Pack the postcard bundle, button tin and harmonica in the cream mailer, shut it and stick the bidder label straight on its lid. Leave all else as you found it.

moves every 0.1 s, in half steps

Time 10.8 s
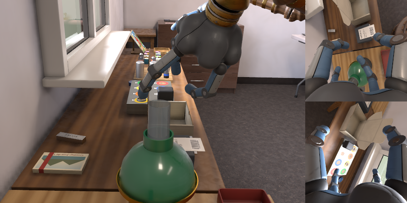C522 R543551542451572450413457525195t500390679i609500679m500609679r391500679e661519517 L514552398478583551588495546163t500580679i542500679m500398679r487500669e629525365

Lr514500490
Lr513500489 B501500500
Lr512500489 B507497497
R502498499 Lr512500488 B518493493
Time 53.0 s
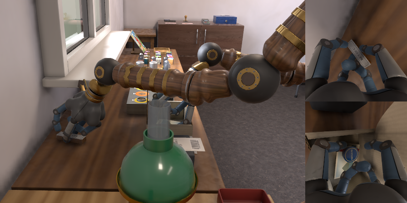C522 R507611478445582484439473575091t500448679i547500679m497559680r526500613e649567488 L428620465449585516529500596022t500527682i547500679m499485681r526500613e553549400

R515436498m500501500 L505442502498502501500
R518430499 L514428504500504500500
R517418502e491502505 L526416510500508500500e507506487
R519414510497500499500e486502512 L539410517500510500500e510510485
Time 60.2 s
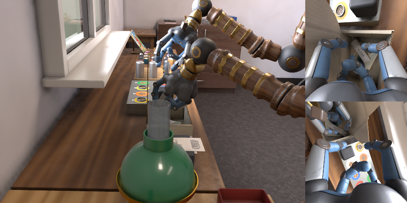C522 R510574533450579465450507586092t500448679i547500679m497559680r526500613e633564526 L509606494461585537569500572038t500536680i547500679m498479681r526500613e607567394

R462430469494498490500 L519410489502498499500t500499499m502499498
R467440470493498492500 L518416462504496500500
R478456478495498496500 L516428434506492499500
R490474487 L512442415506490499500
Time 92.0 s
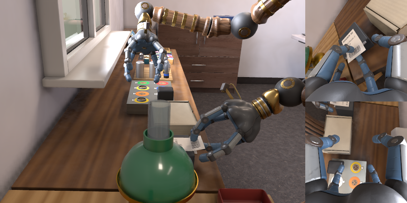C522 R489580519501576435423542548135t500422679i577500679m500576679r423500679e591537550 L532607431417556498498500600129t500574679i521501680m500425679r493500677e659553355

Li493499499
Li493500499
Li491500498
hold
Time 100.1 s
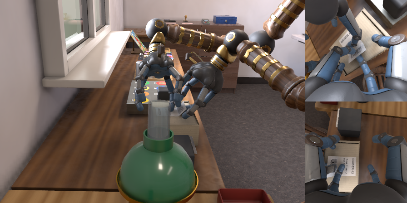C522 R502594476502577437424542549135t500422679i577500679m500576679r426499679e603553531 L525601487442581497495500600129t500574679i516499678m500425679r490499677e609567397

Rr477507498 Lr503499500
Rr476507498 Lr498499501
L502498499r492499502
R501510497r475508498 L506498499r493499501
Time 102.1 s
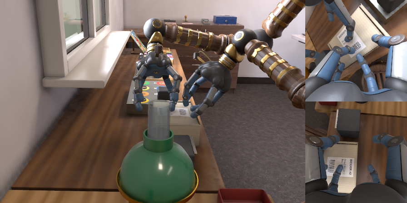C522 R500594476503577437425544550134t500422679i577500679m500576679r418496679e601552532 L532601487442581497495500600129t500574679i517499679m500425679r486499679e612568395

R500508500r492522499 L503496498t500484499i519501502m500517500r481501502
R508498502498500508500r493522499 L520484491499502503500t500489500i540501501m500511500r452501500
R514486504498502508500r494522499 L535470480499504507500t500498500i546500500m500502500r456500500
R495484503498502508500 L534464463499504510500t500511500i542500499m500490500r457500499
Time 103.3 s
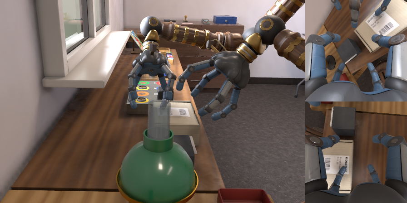C522 R495593478500578438425541552134t500422679i577500679m500576679r421510677e598550532 L532582451435576499499500600129t500574679i575500679m500426679r425500679e637565374

R502508492r501498502 L480474419499500503500
R508494493494500506500r499498502 L483478434
R515480494494498506500r497497502 L490484453499498503500
R536480494496492509500r499493500e532516500 L496490477
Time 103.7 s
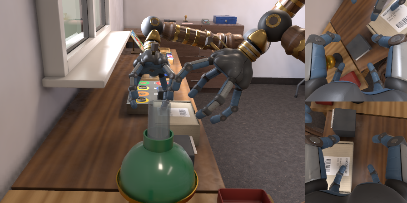C522 R496592476500577437424541550135t500422679i577500679m500576679r422507679e600551532 L528578437435576500499500600129t500574679i575500679m500426679r425500679e644562369

R554488495498486513500e550526495 L502496492
R566494495499484514500r501496499e557530487
R566494495499484514500
R562496493499484514500
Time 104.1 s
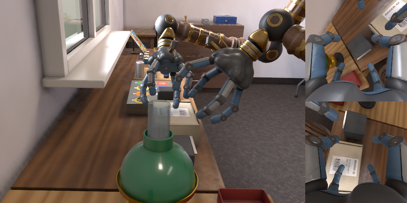C522 R509589475498577436415532541135t500422679i577500679m500576679r423500679e612558529 L528577435434575499498500600129t500574679i575500679m500426679r425500679e644562369

R559500495500484512500 L500500500
R541506495501488506500
R523512496501492502500
R511516499500496500500
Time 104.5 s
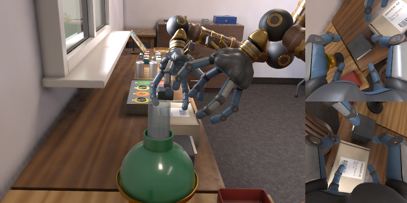C522 R519590474498577436409526533135t500422679i577500679m500576679r423500679e621561524 L528577436434575499498500600129t500574679i575500679m500426679r425500679e644562369

R504516500
R503510501
hold
hold
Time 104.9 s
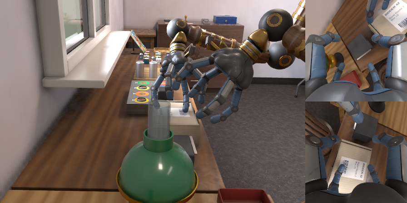C522 R519593475499577436409526533135t500422679i577500679m500576679r425499679e621562523 L528577436434575499498500600129t500574679i575500679m500426679r425500679e644562369

R501496497r497501500
R501478502r496501500
R501458513
R500456537499504503500r499500500
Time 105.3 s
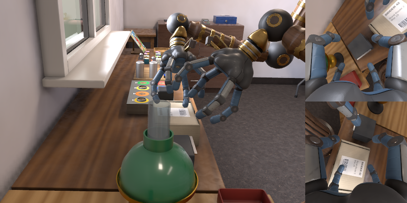C522 R519587477498577436409526534135t500422679i577500679m500576679r422500679e620561525 L528577436434575499498500600129t500574679i575500679m500426679r425500679e644562369

R500468562498508505500r501500500
R502478581497512506500
R501486591497514506500
R499490597499514507500e518500520
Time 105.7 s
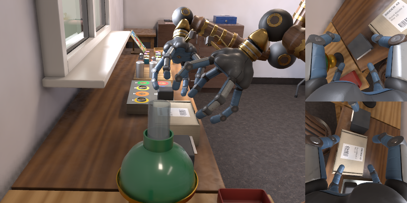C522 R518582496488575435412522542135t500422679i577500679m500576679r423500679e624562526 L528577436434575499498500600129t500574679i575500679m500426679r425500679e644562369

R498490595499514507500
R500490594499514507500
R501490596499514507500
R500490594499516507500
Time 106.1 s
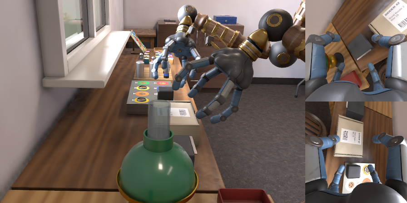C522 R517581515478574436415518550135t500422679i577500679m500576679r423500679e627562530 L528577436434575499498500600129t500574679i575500679m500426679r425500679e644562369

R500490590498514505500
R500492573498512505500
R500492553500508504500
R501496527501504502500
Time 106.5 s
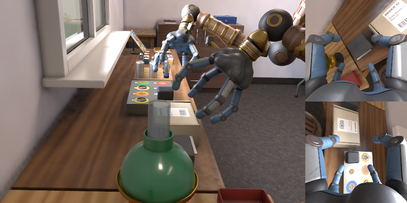C522 R517579533469572438420515558135t500422679i577500679m500576679r423500679e628561534 L528577436434575499498500600129t500574679i575500679m500426679r425500679e644562369

hold
hold
hold
hold
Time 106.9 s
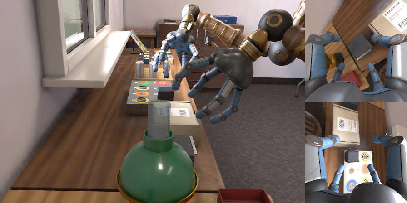C522 R517579533469572438420515558135t500422679i577500679m500576679r423500679e628561534 L528577436434575499498500600129t500574679i575500679m500426679r425500679e644562369

hold
hold
hold
hold
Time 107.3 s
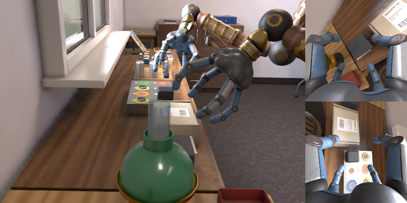C522 R517579533469572438420515558135t500422679i577500679m500576679r423500679e628561534 L528577436434575499498500600129t500574679i575500679m500426679r425500679e644562369

hold
hold
hold
hold
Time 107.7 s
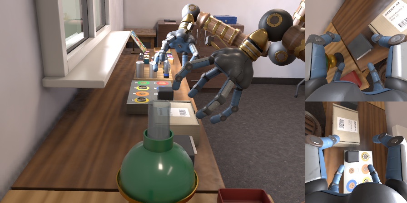C522 R517579533469572438420515558135t500422679i577500679m500576679r423500679e628561534 L528577436434575499498500600129t500574679i575500679m500426679r425500679e644562369

done
